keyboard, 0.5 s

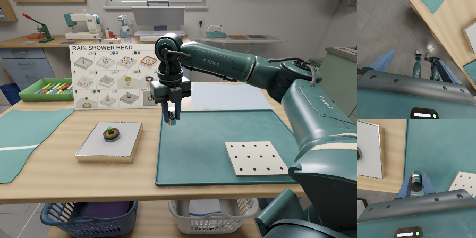R -21 310 440, 1 100 -1, 92 0 40, 28. L -457 187 146, 0 100 0, 82 0 57, 110. Base. Head -35 36. Camera 440, 0 59 81, 100 0 0

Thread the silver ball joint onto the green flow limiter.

R> a116 f1 w6 q13 x28
